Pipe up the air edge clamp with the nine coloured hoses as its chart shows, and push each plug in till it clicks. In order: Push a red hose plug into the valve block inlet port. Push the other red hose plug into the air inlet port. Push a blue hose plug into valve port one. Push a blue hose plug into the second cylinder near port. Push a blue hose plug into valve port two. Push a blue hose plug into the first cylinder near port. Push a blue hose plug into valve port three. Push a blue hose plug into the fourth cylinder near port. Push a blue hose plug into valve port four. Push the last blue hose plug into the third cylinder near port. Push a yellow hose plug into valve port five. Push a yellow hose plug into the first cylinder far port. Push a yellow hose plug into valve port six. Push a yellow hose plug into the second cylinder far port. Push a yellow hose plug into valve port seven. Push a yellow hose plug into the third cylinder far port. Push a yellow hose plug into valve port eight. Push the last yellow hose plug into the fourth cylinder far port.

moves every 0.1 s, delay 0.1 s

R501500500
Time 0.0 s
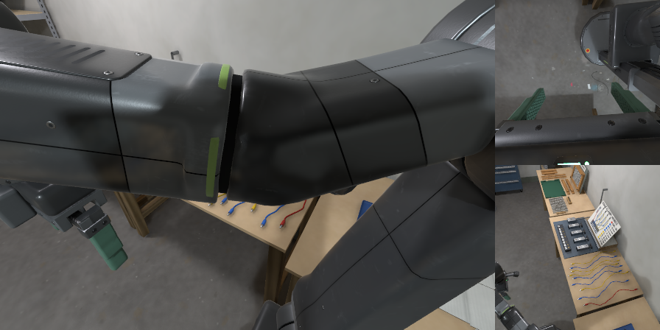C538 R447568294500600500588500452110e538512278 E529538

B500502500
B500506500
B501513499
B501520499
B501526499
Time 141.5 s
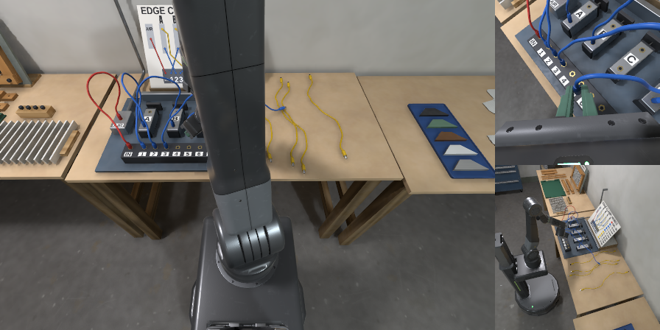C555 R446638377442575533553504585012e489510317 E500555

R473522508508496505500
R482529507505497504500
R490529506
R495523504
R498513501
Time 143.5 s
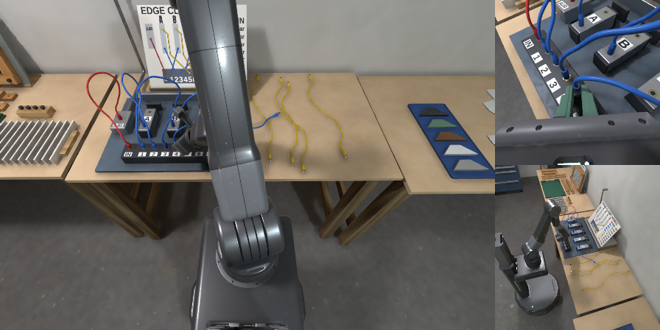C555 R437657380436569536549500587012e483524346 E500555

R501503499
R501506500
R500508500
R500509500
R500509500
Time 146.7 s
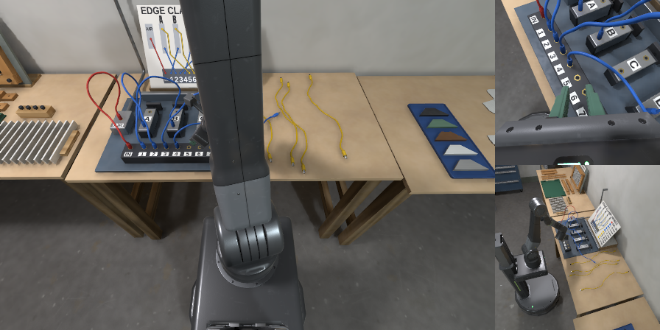C555 R461644376452583527534489594026e491510320 E500555

R532500509500491483500
R532500510501491483500
R531501509501491482500
R531501509500492482500
R531502509500492482500
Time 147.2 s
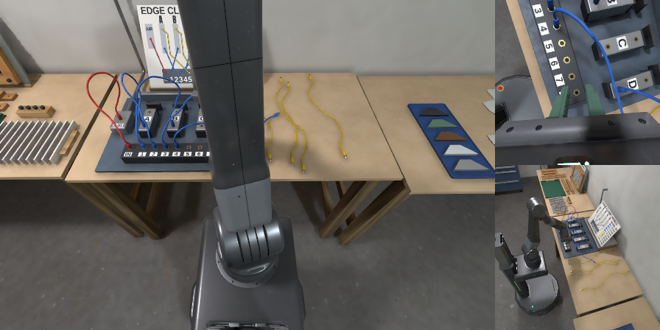C555 R476644381473594522515482597026e491510318 E500555

R531502510501491483500
R531502510501491483500
R532502510500491483500
R532502510500491482500
R531501510500491482500
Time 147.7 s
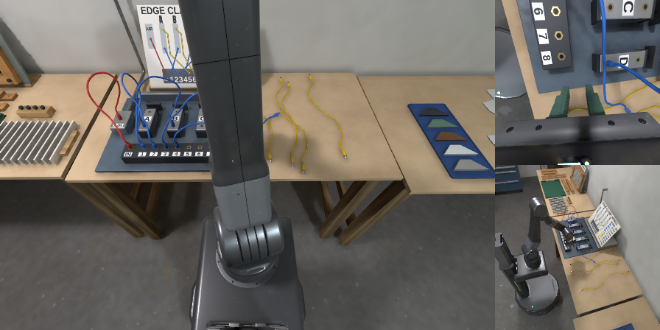C555 R493645386500598520493480598026e490511322 E500555

R531501510500491483500
R531501511501491483500
R531501511501491483500
R531500511500491483500
R531500511500491483500
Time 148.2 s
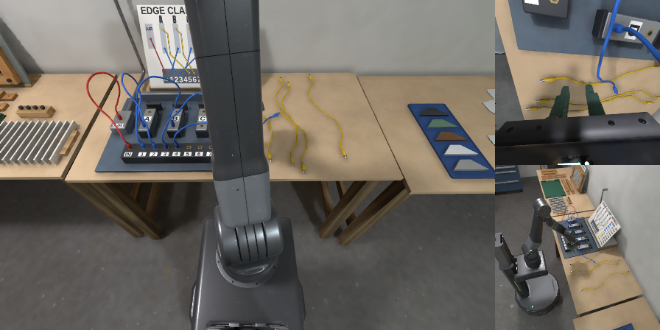C555 R509645392526594522471485595026e491514329 E500555

R531499511501491483500
R530499510501491483500
R528499510501491484500
R526499510500492486500
R521499508500494488500
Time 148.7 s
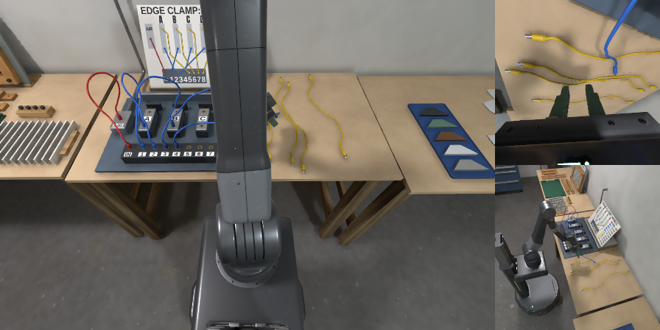C555 R526645399549582529452497588026e495517337 E500555

R515499506501495491500
R508499502501497495500
R503499500
hold
hold
R501502513500499500500
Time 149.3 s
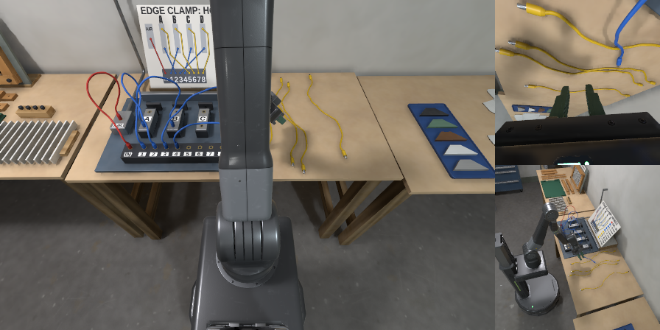C555 R529645400553579531449500586026e497518340 E500555

R502505528501497499500
R503508542501495499500
R503510550501494499500
R503513554501493498500
R503516552501493498500
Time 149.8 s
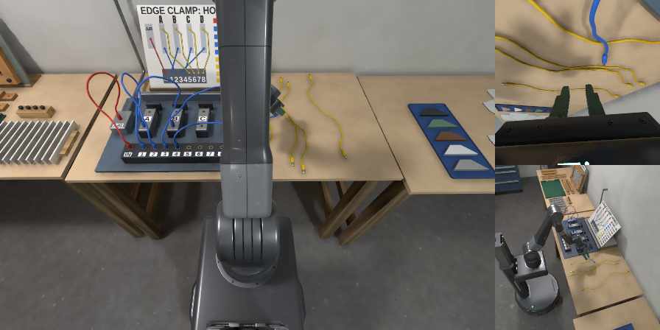C555 R530649419552578536443500582026e498527354 E500555

R502521541501494499500
R501526528501496499500
R500526514
R499522504501499500500
R499512499
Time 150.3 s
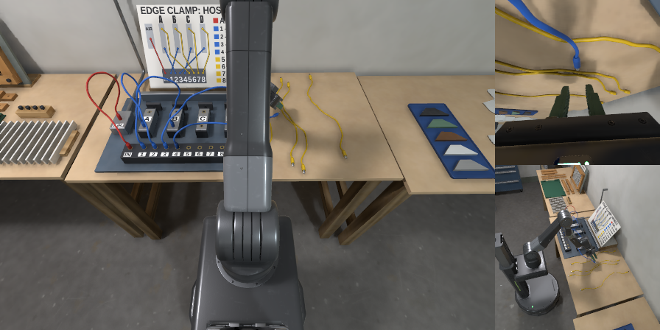C555 R530663435551576541437501578026e501539367 E500555

hold
hold
hold
R499508498502499497500
R498517498505499495500
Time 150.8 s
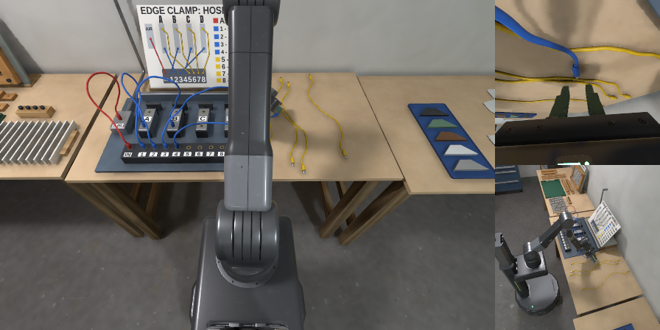C555 R530666435552574543436501577026e501541368 E500555

R498520498504499496500
R499516499503499497500
R499510499
R500504499
hold
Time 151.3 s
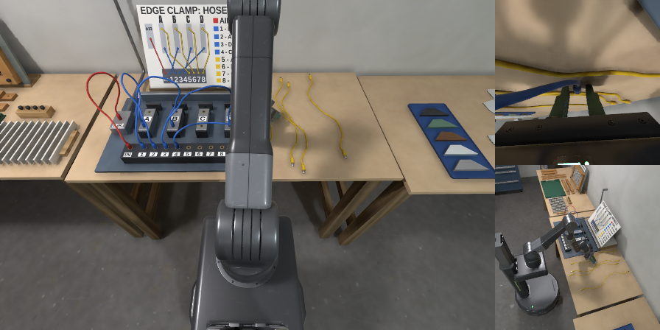C555 R530672435554570546436500577026e502547374 E500555

hold
R500499499500500500474
hold
hold
hold
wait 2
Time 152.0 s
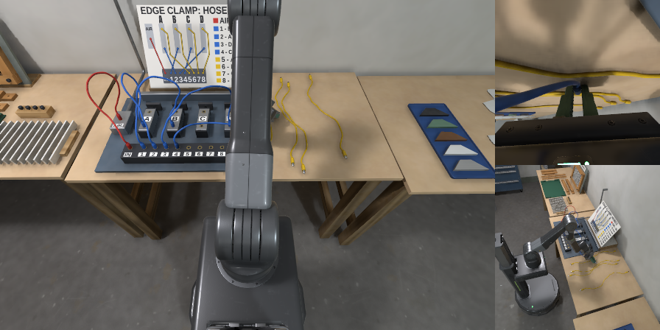C555 R530672435554570546436500577012e502547374 E500555

hold
hold
hold
R500497499
R500486499
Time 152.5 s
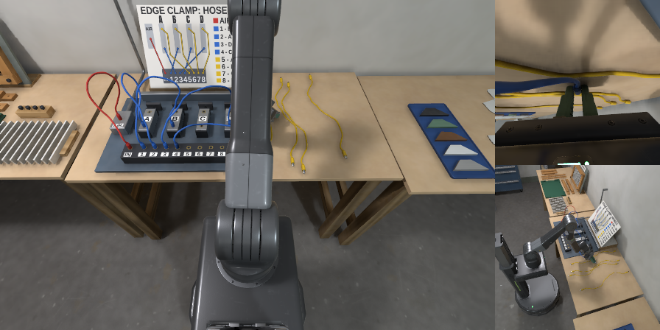C555 R530672435554570546436500577012e502547373 E500555

R500473499499500501500
R499467498495500504500
R499467497492499508500
R499471497491499509500
R500475497492499508500
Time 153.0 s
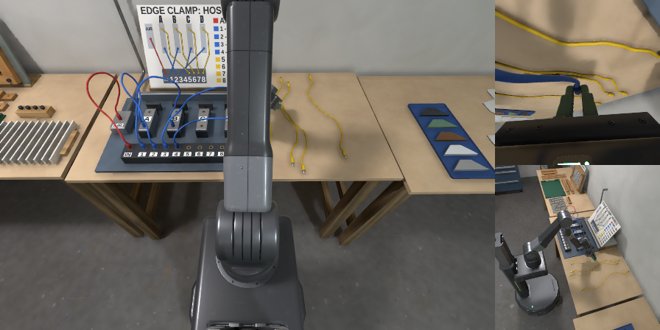C555 R530655434545580538434501576012e500534362 E500555

R499478498492499507500
R499477497492498506500
R499475496492498507500
R499471496491498508500
R499463495488497510500
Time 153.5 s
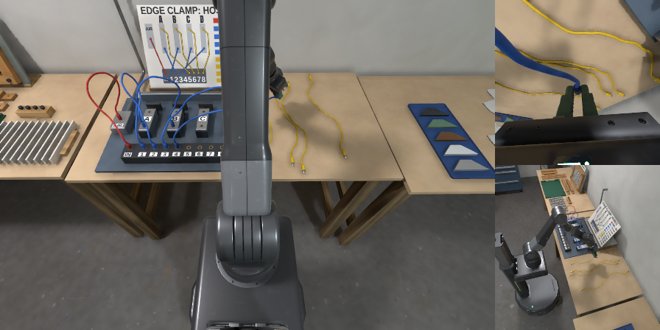C555 R530644433534590529432503573012e498527353 E500555

R498456494486496512500
R496449494486495512500
R493446493487494512500
R485446492488493510500
R477449492489493509500
